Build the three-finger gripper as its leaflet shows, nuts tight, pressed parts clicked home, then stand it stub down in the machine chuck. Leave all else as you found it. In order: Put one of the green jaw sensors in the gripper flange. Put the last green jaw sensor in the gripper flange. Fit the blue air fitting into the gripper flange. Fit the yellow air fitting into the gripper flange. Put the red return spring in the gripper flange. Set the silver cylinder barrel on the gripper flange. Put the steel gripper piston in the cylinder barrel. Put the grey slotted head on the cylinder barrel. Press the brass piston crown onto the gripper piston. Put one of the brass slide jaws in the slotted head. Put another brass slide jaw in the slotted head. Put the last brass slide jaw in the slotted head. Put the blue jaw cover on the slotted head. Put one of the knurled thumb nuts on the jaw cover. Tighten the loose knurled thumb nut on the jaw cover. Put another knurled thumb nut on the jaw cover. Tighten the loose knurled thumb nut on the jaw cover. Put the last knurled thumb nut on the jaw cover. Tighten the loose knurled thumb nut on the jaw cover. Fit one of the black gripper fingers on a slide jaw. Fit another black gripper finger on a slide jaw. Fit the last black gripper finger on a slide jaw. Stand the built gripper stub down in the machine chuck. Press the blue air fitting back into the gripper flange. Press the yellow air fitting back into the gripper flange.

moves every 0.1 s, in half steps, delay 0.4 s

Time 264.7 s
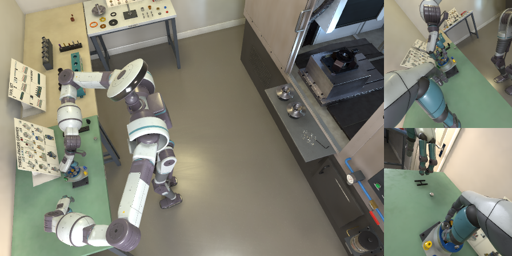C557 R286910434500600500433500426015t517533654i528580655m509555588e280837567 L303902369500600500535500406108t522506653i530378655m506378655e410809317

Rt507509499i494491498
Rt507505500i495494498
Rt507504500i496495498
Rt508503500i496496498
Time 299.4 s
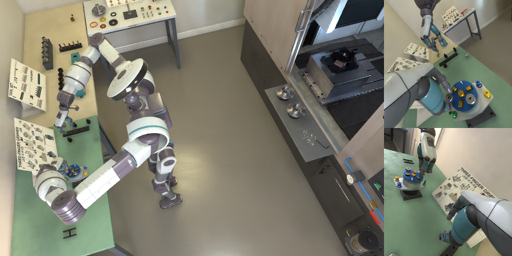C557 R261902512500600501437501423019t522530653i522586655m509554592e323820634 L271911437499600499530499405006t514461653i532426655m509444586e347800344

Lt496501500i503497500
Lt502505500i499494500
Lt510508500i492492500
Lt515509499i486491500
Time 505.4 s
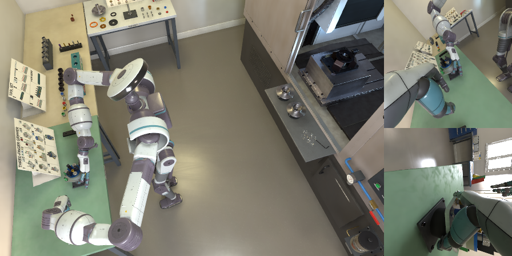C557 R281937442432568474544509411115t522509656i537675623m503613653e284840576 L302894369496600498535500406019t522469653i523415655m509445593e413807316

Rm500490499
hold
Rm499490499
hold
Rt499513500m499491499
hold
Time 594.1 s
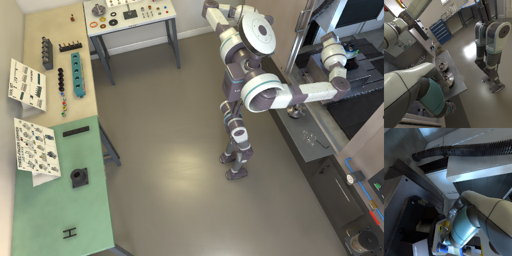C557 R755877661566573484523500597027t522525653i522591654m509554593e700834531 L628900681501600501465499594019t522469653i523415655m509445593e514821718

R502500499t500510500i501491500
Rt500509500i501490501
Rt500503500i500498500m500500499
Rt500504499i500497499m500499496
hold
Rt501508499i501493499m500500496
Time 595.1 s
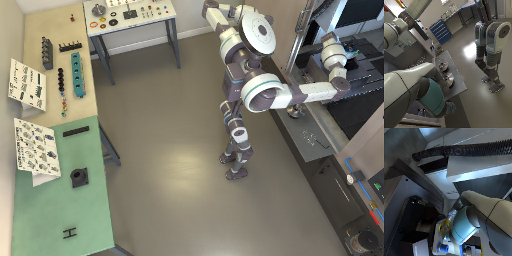C557 R755877661566573484523500597014t521534653i523583655m509554590e700834531 L628900681501600501465499594019t522469653i523415655m509445593e514821718

hold
Rm500501497
hold
R500500500
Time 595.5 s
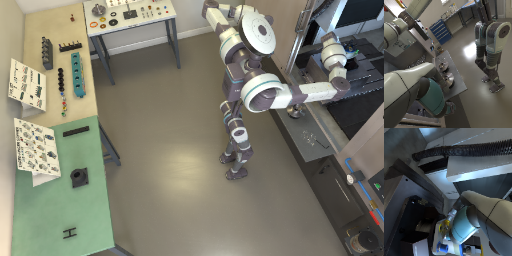C557 R755877661566573484523500597013t521535654i523582655m509554586e700834531 L628900681501600501465499594019t522469653i523415655m509445593e514821718

hold
R500498500
R500496500t500505499i500496499
R498494501t500504499m500500502
R498494501m500500503
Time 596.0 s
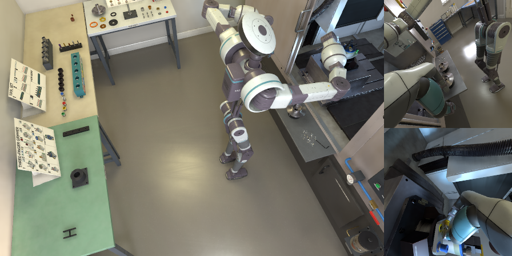C557 R755877661566573484523500597014t521535654i523582655m509555581e700834531 L628900681501600501465499594019t522469653i523415655m509445593e514821718

Rt500503499i500497500m500500503
R500496500m500500502
hold
Rt500502500m500500501
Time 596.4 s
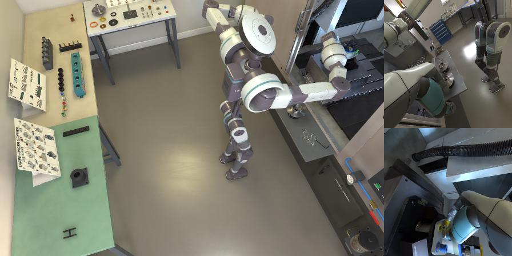C557 R754876661566573484523500597010t521537653i523581654m509555581e700833531 L628900681501600501465499594019t522469653i523415655m509445593e514821718

Ri500498500
hold
Rt500502500
R500502500i500498500
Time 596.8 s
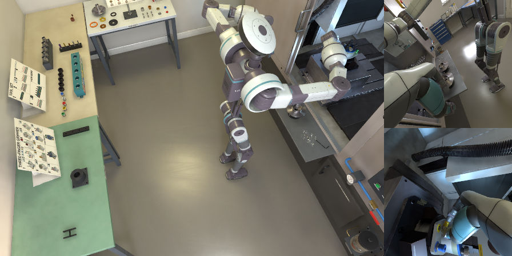C557 R754875661566573484523500597007t522540652i523578655m509555584e700833531 L628900681501600501465499594019t522469653i523415655m509445593e514821718

R502504499
R503506501m500500501
Rt500501500m500500502
Rm500500503
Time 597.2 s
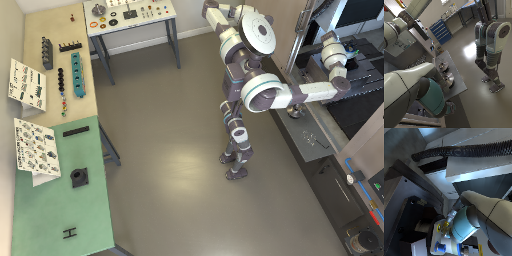C557 R754875661566573484523500597005t522541653i523578655m509555585e700833531 L628900681501600501465499594019t522469653i523415655m509445593e514821718

Rt501500500i500499499m500500503
R504504499m500500503
hold
R500500500i500500501m500500502 L503486501501500497500
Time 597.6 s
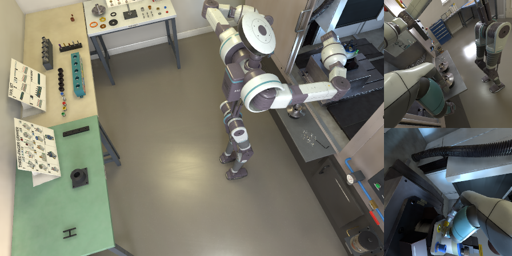C557 R754876661566573484523500597005t521541653i523577655m509555585e700833531 L628900681501600501465499594019t522469653i523415655m509445593e514821718

hold
L503494501
R503502501i500499499
R500500500 L503488501501500497500
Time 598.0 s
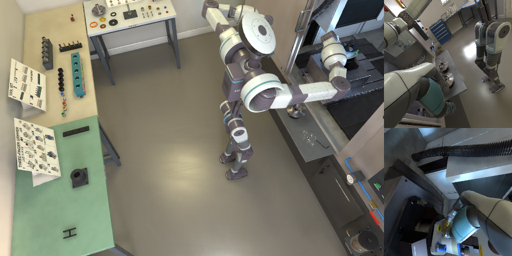C557 R754876661566573484523500597005t521541653i524577654m509554589e700833531 L628900681501600501465499594019t522469653i523415655m509445593e514821718

R500500500
hold
hold
hold
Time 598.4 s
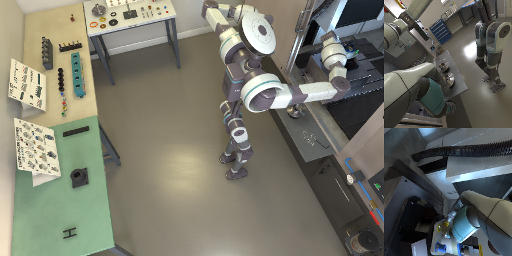C557 R754876661566573484523500597005t521541653i523578655m509554590e700833531 L628898681503600502465499594019t522469653i523415655m509445593e514821717

hold
hold
Rt500499500i500501500
hold
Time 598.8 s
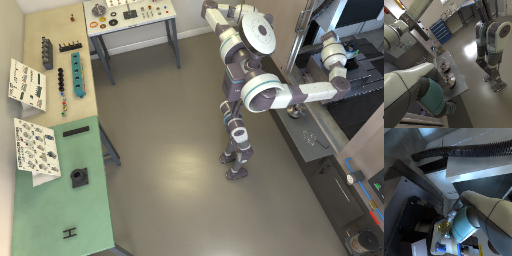C557 R754876661566573484523500597005t521540653i523577655m509554590e700833531 L628897681504600502465499594019t522469653i523415655m509445593e513821717

Rt500498500i500502500
hold
Rt500496500i499504500
Rt500491500i499507500m500500501
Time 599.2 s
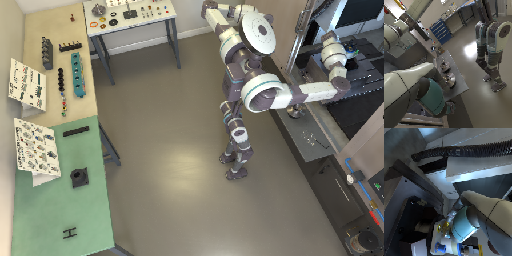C557 R754876661566573484523500597006t521540653i523577654m509554590e700833531 L628897681504600502465499594019t522469653i523415655m509445593e513821717

Rt501488500i499509500
Rt500492500m500500502
Rt500496500
hold
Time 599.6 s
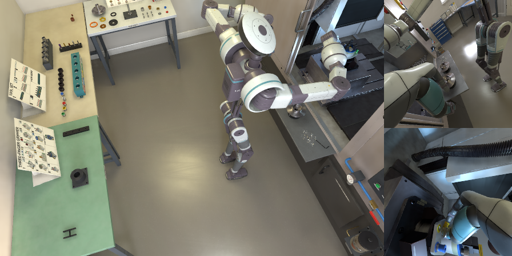C557 R754876661566573484523500597009t521538653i523580654m509554590e700833531 L628897681504600502465499594019t522469653i523415655m509445593e513821717

R500502500
R502506499
R506510498
R505510496
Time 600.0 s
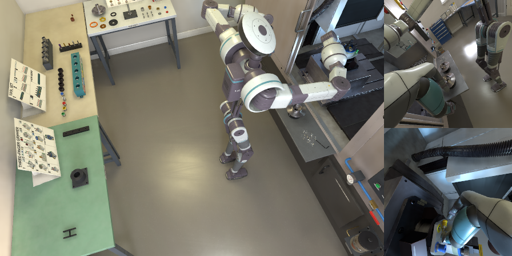C557 R754876661566573484523500597024t521527653i522588654m509554592e700833531 L628897681504600502465499594019t522469653i523415655m509445593e513821717

R503506497
R501504497
hold
hold
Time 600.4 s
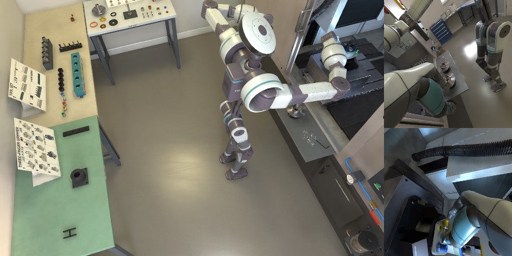C557 R755877661566573484523500597024t521527653i522589655m509554593e700834531 L628897681504600502465499594019t522469653i523415655m509445593e513821717

R500500500501500502500
hold
Rt502500500
hold
R500498500t502500501
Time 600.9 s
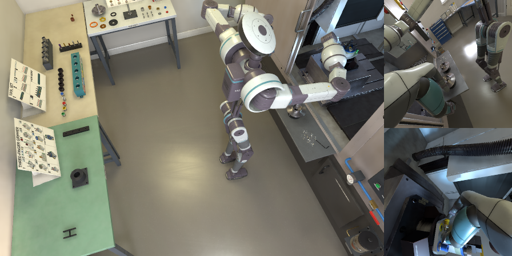C557 R755878660567573484523500597024t520527653i522589655m509554593e700834530 L628897681504600502465499594019t522469653i523415655m509445593e513821717

R498492501
R496482501
R493476505
R494478507500508500500t499500499
R495486509499518503500
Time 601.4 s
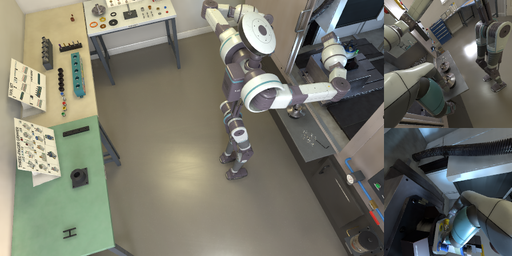C557 R755877660566574484523500597024t522527653i522589655m509554593e700834530 L628897681504600502465499594019t522469653i523415655m509445593e513821717

R496492512499526503500
R497494514498528501500
R497496514498528501500
R498496512501528502500
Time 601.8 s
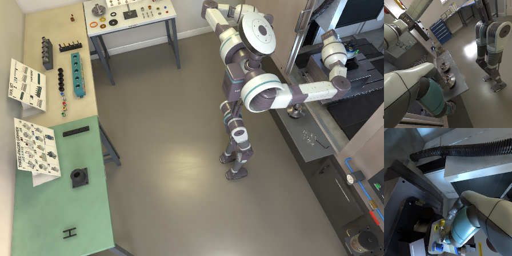C557 R754873661565574482527500596024t522527653i522589655m509554593e700832531 L628897681504600502465499594019t522469653i523415655m509445593e513821717

R498496512501530502500e482488552
R498496512498530501500
R497496514498528501500
R497498514501528502500
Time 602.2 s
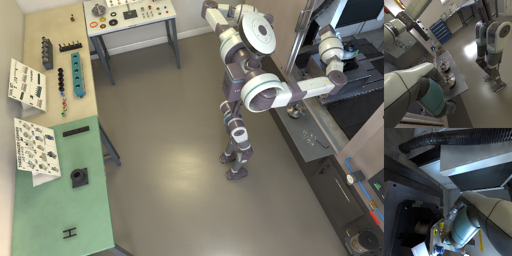C557 R753872663560575471543501590024t521527653i522589655m509554593e697831541 L628897681504600502465499594019t522469653i523415655m509445593e513821717

R498498512501528502500
R500498511500528500500
R501502508498524501500
R500504506498520501500
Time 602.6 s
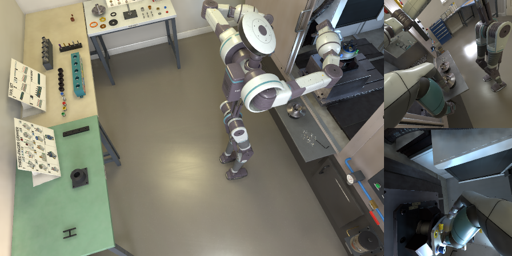C557 R753871665551576459561502579024t521527653i522589655m509554593e693829553 L628897681504600502465499594019t522469653i523415655m509445593e513821717

R501504502500516500500
R501502502502510499500
R502502499500504500500
hold
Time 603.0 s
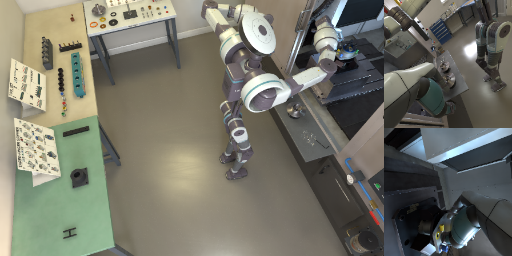C557 R752871666539576449577503564024t521527653i522589655m509554593e688828564 L628897681504600502465499594019t522469653i523415655m509445593e513821717

R500500500500500500500
hold
R500500500t500501500i500499500
R502504499t500504500i500496500
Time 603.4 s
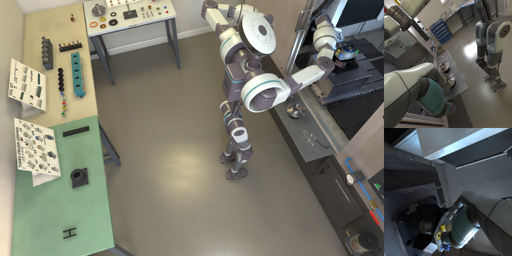C557 R752871667536577447581503559024t521527653i522589655m509554593e685828568 L628897681504600502465499594019t522469653i523415655m509445593e513821717

R504506499498502501500
R506510498t500504500i500496500
R506510498t500499500i500500501
R505512496t500502500i500497500m500500499
R505510496t500499500i500499500m499500500
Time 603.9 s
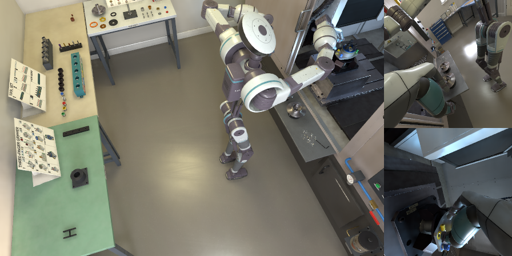C557 R753872666536577447581503558021t522529653i522586655m509554593e685828568 L628897681504600502465499594019t522469653i523415655m509445593e513821717

R506510498i500498499
R504510499t500503500i501495499m500500499
R502508499t500500501i500499500m500500501
R502506499t499500500i500501500
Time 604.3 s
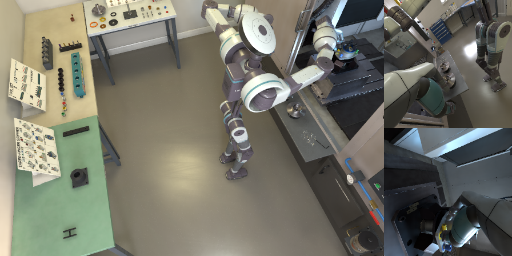C557 R754874666535576446582503558018t522531653i523584655m509554592e684829569 L628897681504600502465499594019t522469653i523415655m509445593e513821717

R502504499t500504500i500498500m500500499
R502504499t500502500i500501500m500500501
Rt500501500
Rm500500501
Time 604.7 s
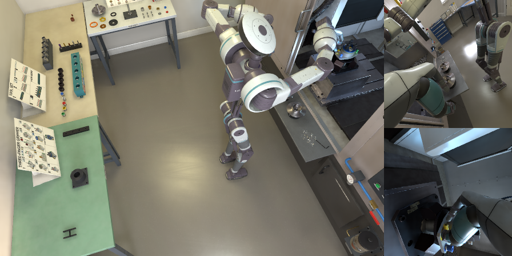C557 R754876665535576446582503558016t522532653i523581654m508554592e684830569 L628897681504600502465499594019t522469653i523415655m509445593e513821717

hold
hold
R497502499
R497502497
R496502495
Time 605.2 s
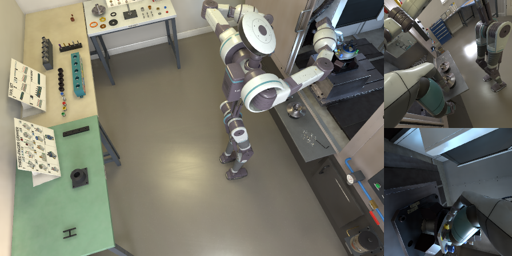C557 R755877665535576446582503558015t521533653i523582654m508554593e684831569 L628897681504600502465499594019t522469653i523415655m509445593e513821717

R498500494
R498502494
R497502493
R497502493i499500501
R497502493
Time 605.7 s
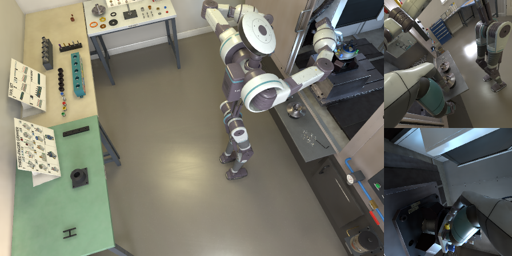C557 R754877665535576446581503558015t521533653i523583654m508554593e685831568 L628897681504600502465499594019t522469653i523415655m509445593e513821717

R498502490e505496491
R498502490500502500500e505496491
R500502489i500498499e505498491
R501504491
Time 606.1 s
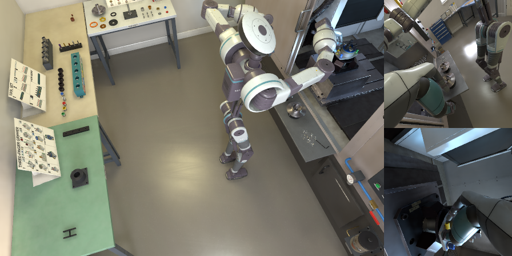C557 R753877664536577446581503558016t521533653i523584655m508554593e686831566 L628897681504600502465499594019t522469653i523415655m509445593e513821717

R501504491
R501502491
R501502491
hold
